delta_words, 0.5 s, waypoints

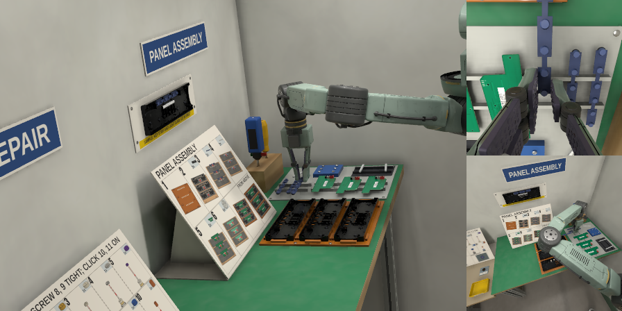R 123 638 2013, 1 100 4, -95 0 32, 14. Base. Camera 694, -3 27 96, 99 13 0

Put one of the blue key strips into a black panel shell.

R left 43 up 1 near 129 tipaway 4 tipright 1 close 4 B500500500
